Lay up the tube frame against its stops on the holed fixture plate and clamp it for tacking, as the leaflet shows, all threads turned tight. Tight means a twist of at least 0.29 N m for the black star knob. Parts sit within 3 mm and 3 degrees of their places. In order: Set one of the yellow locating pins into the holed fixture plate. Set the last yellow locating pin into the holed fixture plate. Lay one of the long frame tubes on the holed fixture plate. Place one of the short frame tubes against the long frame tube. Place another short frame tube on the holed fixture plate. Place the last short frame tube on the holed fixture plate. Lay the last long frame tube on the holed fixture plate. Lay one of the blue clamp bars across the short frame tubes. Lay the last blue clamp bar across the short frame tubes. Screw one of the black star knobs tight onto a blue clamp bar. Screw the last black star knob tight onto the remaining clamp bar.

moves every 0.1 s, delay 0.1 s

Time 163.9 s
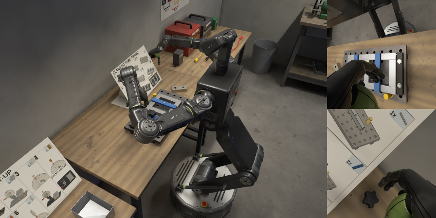C541 R476747675502600500404502530068t515505624i524588626m507588626r490540566l479539559e572692645 L459707495457590511410460481064t515493624i524414626m506414625r490459566l478461560e479679423

R490524505501506502500
R497514501
hold
R501499500
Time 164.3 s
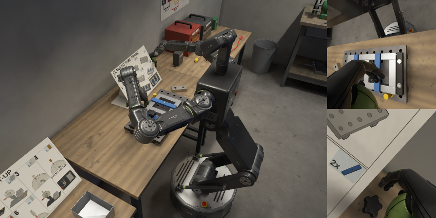C541 R472755677500600500407500537068t515505624i524588626m507588626r490540566l479539559e565697642 L459707495457590511410460481064t515493624i524414626m506414625r490459566l478461560e479679423

hold
Rt500506500i500496500m500495500
R500501499t500507500
R500504499i500495500m500495500
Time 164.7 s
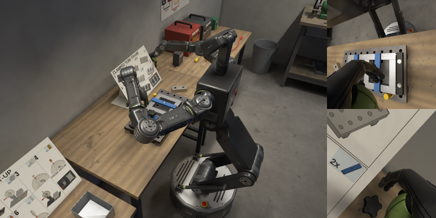C541 R472755677500600500407500537064t515508624i524586626m507586626r490540566l479539559e565697642 L459707495457590511410460481064t515493624i524414626m506414625r490459566l478461560e479679423

R501508500500499499500t500505500i500495500m500495500
R501510500t500504500i500495500m500495500
R501510499t500504500i500495500m500495500
R501509499t500504500i500495500m500494500
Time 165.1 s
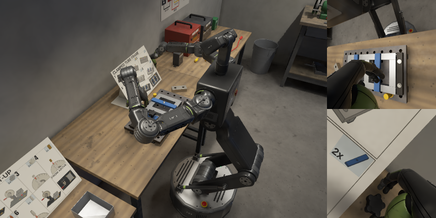C541 R471759677501600500407501536051t515514624i524580626m507580626r490540566l479539559e564699642 L459707495457590511410460481064t515493624i524414626m506414625r490459566l478461560e479679423

R501507500t500504500i500495500m500494500
R501504500t500504500i500494500m500494500
Rt500504500i500494500m500494500
Rt500504500i500494500m500494500
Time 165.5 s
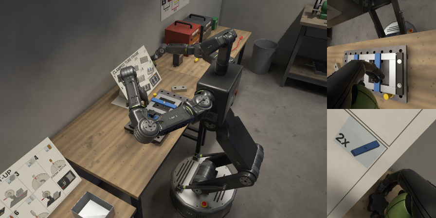C541 R471762677501600500407501536040t515518624i524574626m507573626r490540566l479539559e563701641 L459707495457590511410460481064t515493624i524414626m506414625r490459566l478461560e479679423

R501499499t500504500i500494500m500497500
Ri499497500m500497499
Rt502519496i498492498m499491497r500500498l500500498
Rt503532491i498486496m499485494r500500497
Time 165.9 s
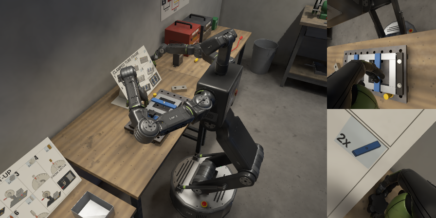C541 R471762677501600500407501536036t515519625i524570626m507570626r490540566l479539559e563701641 L459707495457590511410460481064t515493624i524414626m506414625r490459566l478461560e479679423

Rt504537487i498482494m499483493l501500497
Rm500483493r500500497
Rt503536487i497480494m500480492r500500497l501501498
R501498499t503535487i497481494l500500498
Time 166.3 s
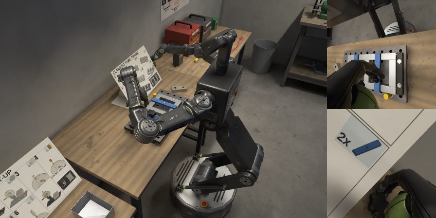C541 R471762677501600500407501536031t515523624i525568625m506569625r490540562l479539556e563701641 L459707495457590511410460481064t515493624i524414626m506414625r490459566l478461560e479679423

Rr500500497l500500498
hold
Rr500501497l500501498
hold
R501495499
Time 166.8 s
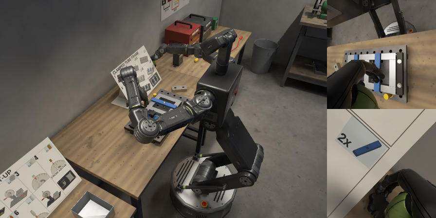C541 R471762677501600500407501536031t515523624i525568625m506569625r490541559l479540553e563701641 L459707495457590511410460481064t515493624i524414626m506414625r490459566l478461560e479679423

R501488499r499501498l500501498
R506479498500498501500
R514470495502495502500e523485510
R526466490503491504500r500502499e540484514
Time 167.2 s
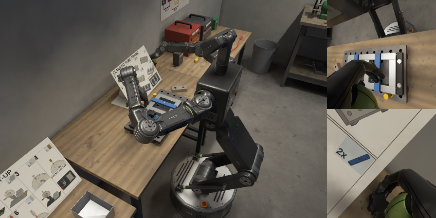C541 R473757677500600500406500534031t515523624i525568625m506569625r490541556l478541551e565699642 L459707495458590511410460481064t515493624i524414626m506414625r490459566l478461560e479679423

R538470485504487504500e553489513
R546475483505484504500e556493510
R549478481505482503500e557494505
R547480479506482503500e553493501
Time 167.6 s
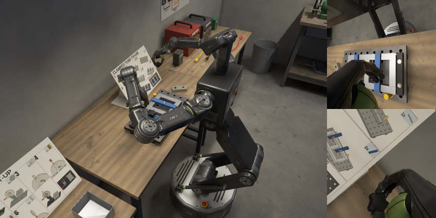C541 R489744671493600507401492515031t515523624i525568625m506569625r490543556l478541551e586693648 L459707495457590511410460481064t515493624i524414626m506414625r490459566l478461560e479679423

R541482475506481502500
R534484469505481501500
R526486464503481499500
R519489461502481498500
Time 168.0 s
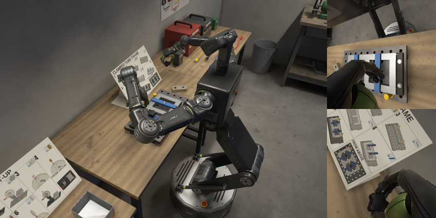C541 R505737660488598513401489487031t515523624i525568625m506569625r490543556l478541551e607691647 L459706495457590511410460481064t515493624i524414626m506414625r490459566l478461560e479679424

R514491458502481498500
R510492455501481498500
R506492453501481498500
R503493451500481498500
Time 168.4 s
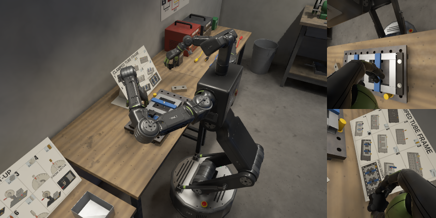C541 R511734642487598513409493460031t515523624i525568625m506569625r490543556l478541551e613690645 L459707495457590511410460481064t515493624i524414626m506414625r490459566l478461560e479679424

R500494449500481498500
R497496448500481499500e482498504
R495497448500481499500e478496505
R494497447500481499500
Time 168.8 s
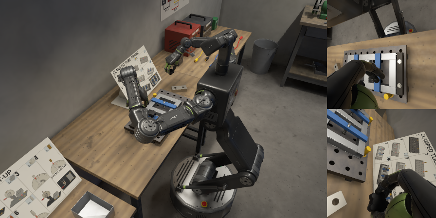C541 R510732620485598510423495436031t515523624i525568625m506569625r490543556l478541551e608690647 L459706495457590511410460481064t515493624i524414626m506414625r490459566l478461560e479679424

R493498445500482499500
R492497446499482498500
R491497446498482496500
R490498446498482495500
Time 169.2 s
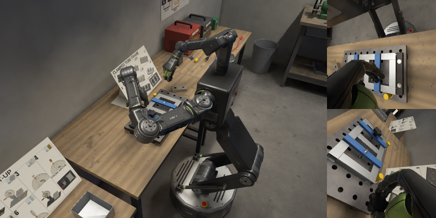C541 R506731597486599505444496418031t515523624i525568625m506569625r490543556l478541551e594690648 L459707495457590511410460481064t515493624i524414626m506414625r490459566l478461560e479679423

R490498446498482494500e446497493
R490497446499482494500
R490497446499482495500i496481494m500481493
R491499447499482495500
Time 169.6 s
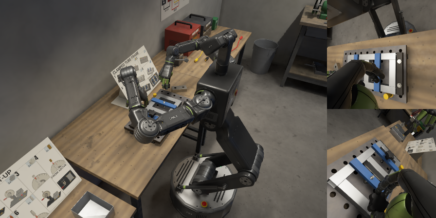C541 R502730573494600501468499405031t515523624i525568625m506569625r490543556l478541551e571689645 L459707495457590511410460481064t515493624i524414626m506414625r490459566l478461560e479679423

R492503450500483495500
R493508460500487497500e459501476
R497514476500492499500e478505485 Le500501500
R500513491
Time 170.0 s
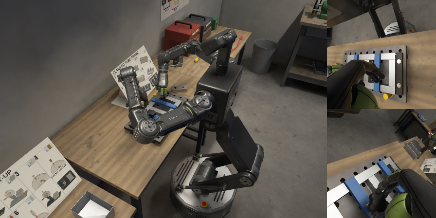C541 R498733554501600500489500401031t515523624i525568625m506569626r490543556l478541551e549690634 L459707494458590511410460481064t515493624i524414626m506414625r490459566l478461560e479679423

hold
R502501501
hold
hold
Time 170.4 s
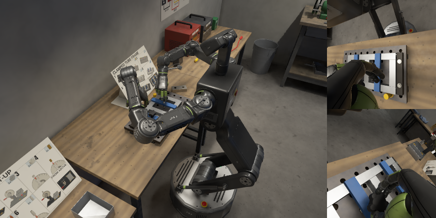C541 R498736553500600500491500400031t515523624i525568625m506569626r490543556l478541551e547692633 L459707495457590511410460481064t515493624i524414626m506414625r490459566l478461560e479679424

R500501500500500501500
R500502501
R501504501
R501504501
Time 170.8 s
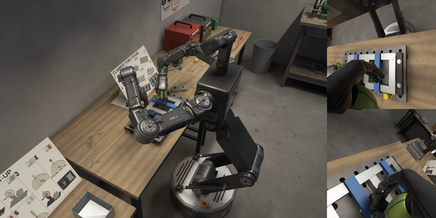C541 R498737552500600500491500400031t515523624i525568625m506569626r490543556l478541551e547692633 L459707495458590511410460481064t515493624i524414626m506414625r490459566l478461560e479679423

R502504501
R502503501
R501503500
R501502500
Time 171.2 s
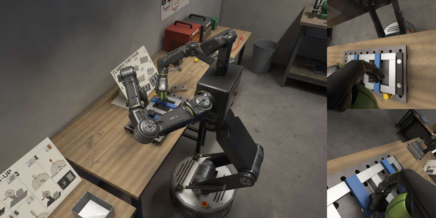C541 R498739553500600500491500400031t515523624i525568625m506569626r490543556l478541551e547693633 L459707495458590511410460481064t515493624i524414626m506414625r490459566l478461560e479679423

hold
hold
hold
R501500500500507501500
R501501500500515501500
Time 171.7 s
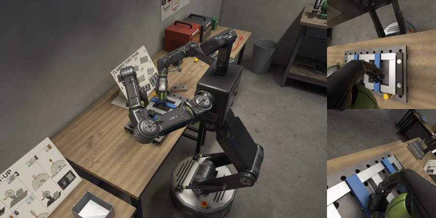C541 R498740553500600500491500400031t515522624i525568625m506569626r490543556l478541551e547694633 L459707495457590511410460481064t515493624i524414626m506414625r490459566l478461560e479679423

R501500500499519501500
R501500501499519500500
R500500501500519500500e507491505
R500500500500517500500
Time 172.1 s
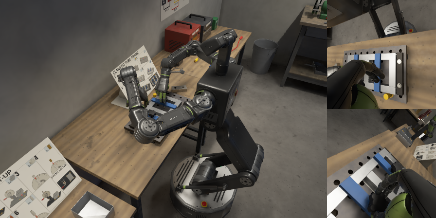C541 R498740553499600500466499406031t514522624i525568625m506569626r490543556l478541551e550692636 L459707495457590511410460481064t515493624i524414626m506414625r490459566l478461560e479679423

R501500500499511500500
R501500501t505536486
hold
hold
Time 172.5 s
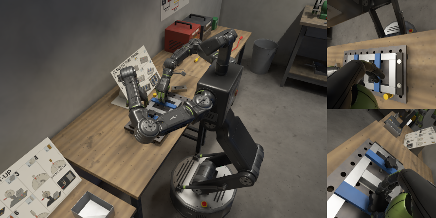C541 R498740553500600499451499413031t514522624i525567625m506569626r490543556l478541551e552690637 L459707495458590511410460481064t515493624i524414626m506414625r490459566l478461560e479679423

R500499498t502519495i498490497m500490497
R499499496500500500500t499500500i500499500m500499500
R500499493t500498500i500502500m500502500
R501499489t500498500i500505500m500505500
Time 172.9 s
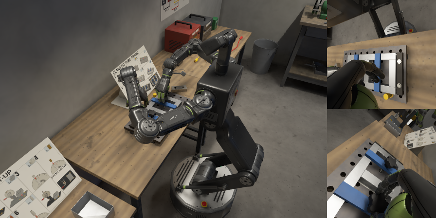C541 R498740552500600500451500413033t514520624i525567625m506568626r490543556l478541551e551690636 L459707495457590511410460481064t515493624i524414626m506414625r490459566l478461560e479679423

R503499485t500495500i500513500m500512500r500499502l500499501
R505499482t502486499i499522500m500521499r500497503l501497503
R504499479t504489499i499518500r500499505l500498505
R501499478t505493500m500511500r500499503l500499503
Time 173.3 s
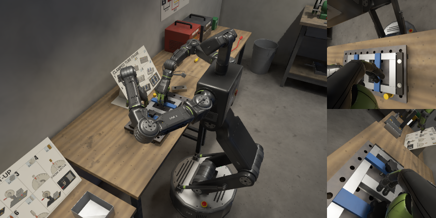C541 R498740548500600500451500413060t511504624i525580626m506580626r490542557l478540552e548690634 L459707495457590511410460481064t515493624i524414626m506414625r490459566l478461560e479679423

R496499480500499500500t506499500m500503500r500500502l500500502e483497487
R491499483500498500500t504503501r500501504l500501503e483497486
R486499488499496500500t502506501r500501504
R483499495499495500500t498507501
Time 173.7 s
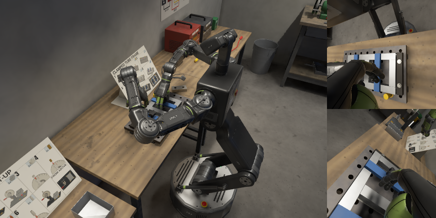C541 R496740539500600500452500412080t519495623i524590625m506590625r490541561l478539556e541689629 L459707495457590511410460481064t515493624i524414626m506414625r490459566l478461560e479679423

R483499504500495501500t494508501r500499501l501500501
R485499512500494501500t492506500r500499501
R491500518500494501500t490502500
R498500521500494501500t489497499r500499501l500499501
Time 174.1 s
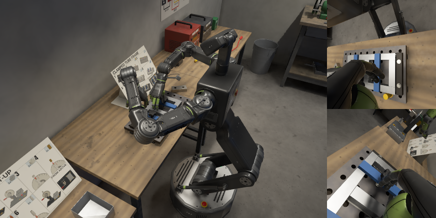C541 R490740539500600500459500409068t522508625i524590625m506590625r490541565l479540558e538690626 L459707494457590511410460480064t515493624i524414626m506414625r490459566l478461560e479679423

R507500521500494500500t491494499r500499501
R515500518500495500500t494491499
R520500511500495500500t498491499 L502498500
R522500504500495500500t502491500
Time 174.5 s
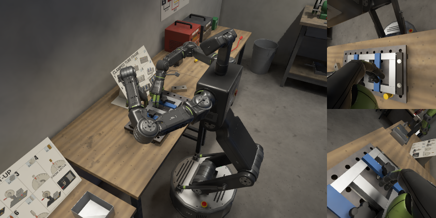C541 R491740547500600499466499406067t509508624i524590625m506590625r490540566l478539559e543692630 L459707495458590511410460481064t515493624i524414626m506414625r490459566l478461560e479679424

R522500496500495500500t505493500
R520499489500495500500t507495500e499498499
R515499483500495500500t508498501e492496494
R508499480500495500500t508502501
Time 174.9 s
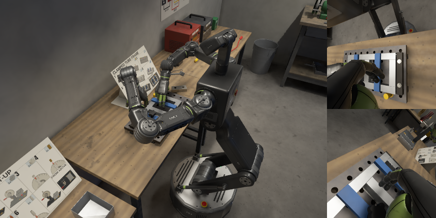C541 R499740546500600500473500404077t509498623i524590625m506590625r490540566l478539559e546692632 L459706495458590511410460481064t515493624i524414626m506414625r490459566l478461560e479679423

R500499480500495500500t506505501
R493498482500495500500t505508501
R487499488499495500500t501509501
R483499494499495500500t498509501
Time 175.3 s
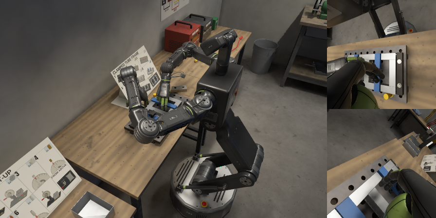C541 R500741539500600500480500402079t520496624i524590625m506590625r490540566l478539559e540692628 L459706495457590511410460481064t515493624i524414626m506414625r490459566l478461560e479679423

R481499502500495501500t494508501
R483499510500495501500t492504500
R489499517500495501500t490500499
R495500521500496501500t491496499
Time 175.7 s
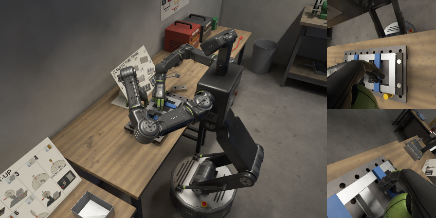C541 R493740538500600500487500401066t521510625i524590625m506590625r490540566l478539559e537694624 L459707494457590511410460481064t515493624i524414626m506414625r490459566l478461560e479679424

R503500521t493492499
R510500520t497490499
R516499514t501489500e513498511
R520499507t504490500e512497510
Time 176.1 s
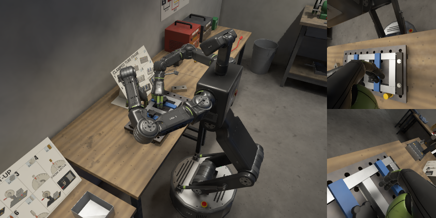C541 R493741546499600500491500400067t509509624i524590625m506590625r490540566l478539559e541695628 L459707495458590511410460481064t515493624i524414626m506414625r490459566l478461560e479679424

R521499499t506493500e508497507
R519500492t508496500
R514499486t509500501
R508499481t508502501
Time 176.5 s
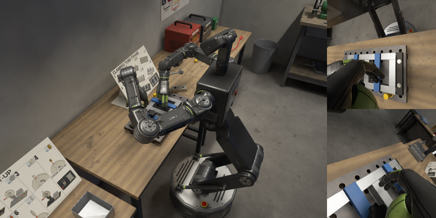C541 R501741546499600500491500400078t510497623i524590625m506590625r490540566l478539559e545694631 L459707495458590511410460481064t515493624i524414626m506414625r490459566l478461560e479679423

R500499480t506505501
R492499482t503507501
R486499487t501508501
R483499493t497509501
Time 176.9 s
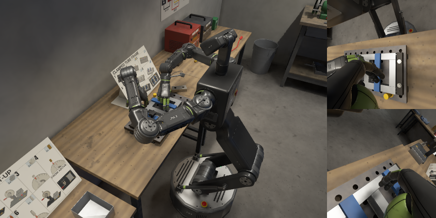C541 R501741539500600500491500400079t521496624i524590625m506590625r490540566l478539559e540694627 L459706495457590511410460481064t515493624i524414626m506414625r490459566l478461560e479679423

R481499501t494507500
R481499509t492504500
R486499516t490501500
R492500521t490497500e507500507
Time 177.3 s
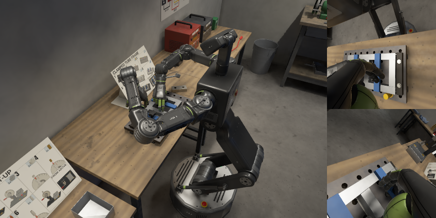C541 R494741537500600500491500400066t521509625i524590625m506590625r490540566l478539559e536695624 L459707494457590511410460481064t515493624i524414626m506414625r490459566l478461560e479679424

R501500522t493494499e511498511
R508500521t496492499
R515500516t500490499
R520500510t503491500
